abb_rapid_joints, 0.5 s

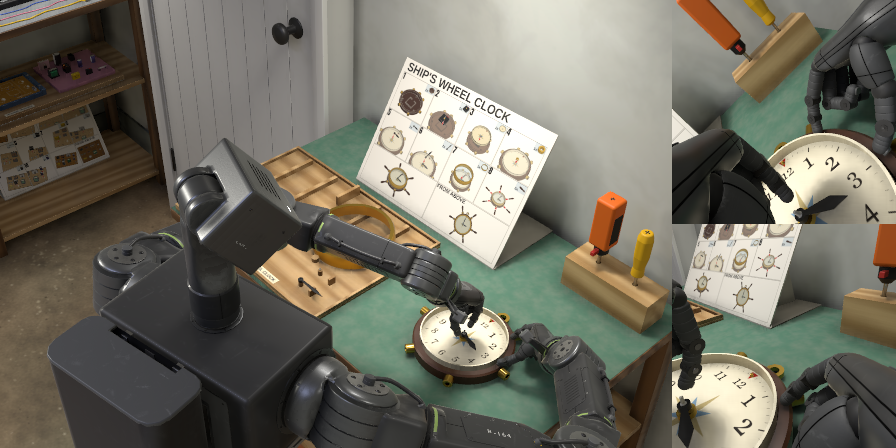R joints 59 55 -78 84 117 -29 2, 570 -192 832, -13 66 -74, 98 20 2, 40, tips 18 3 104, 15 75 106, 5 37 61, -8 34 54, -18 33 49. L joints 78 4 -93 84 43 -72 74, 542 -110 864, 0 1 -100, -97 23 0, 10, tips 12 -24 104, 13 -56 105, 5 -37 62, -9 -34 56, -18 -33 50. Torso joints 679. Base. Camera -530 -652 2054, 61 48 -63, 61 -79 -1
T_ROB_R: MoveAbsJ [58.6,55.5,-78.1,84.1,116.6,-29.1,2.1], vmax, fine, tool0;
T_ROB_R: g_MoveTo 40.1;
T_ROB_R: Set_thumb [17.5,3.2,104.3];
T_ROB_R: Set_index [15.4,75.3,105.8];
T_ROB_R: Set_middle [5.3,36.7,61.1];
T_ROB_R: Set_ring [-8.1,33.9,54.1];
T_ROB_R: Set_little [-17.8,32.9,48.7];
T_ROB_L: MoveAbsJ [78.0,4.4,-93.1,83.7,42.7,-72.4,74.3], vmax, fine, tool0;
T_ROB_L: g_MoveTo 9.9;
T_ROB_L: Set_thumb [12.4,-23.6,104.4];
T_ROB_L: Set_index [12.8,-55.6,105.3];
T_ROB_L: Set_middle [5.1,-36.6,62.2];
T_ROB_L: Set_ring [-8.5,-33.5,55.8];
T_ROB_L: Set_little [-18.0,-33.1,49.6];
Set_torso [679.0];
Set_base [0.0,0.0,0.0];

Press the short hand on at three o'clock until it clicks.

T_ROB_R: MoveAbsJ [58.5,55.0,-78.5,83.3,116.5,-29.5,2.1], vmax, fine, tool0;
T_ROB_R: g_MoveTo 38.3;
T_ROB_R: Set_thumb [11.9,3.8,104.6];
T_ROB_R: Set_index [12.0,74.6,105.7];
T_ROB_R: Set_middle [5.3,36.7,61.0];
T_ROB_R: Set_ring [-8.1,34.0,54.7];
T_ROB_R: Set_little [-17.2,32.9,49.3];
T_ROB_L: MoveAbsJ [75.8,2.4,-94.4,79.5,43.1,-64.1,65.4], vmax, fine, tool0;
T_ROB_L: Set_thumb [12.3,-23.5,104.4];
T_ROB_L: Set_index [12.7,-56.1,105.1];
T_ROB_L: Set_middle [5.0,-36.6,62.3];
T_ROB_L: Set_ring [-8.6,-33.5,55.9];
T_ROB_L: Set_little [-17.2,-33.3,49.2];
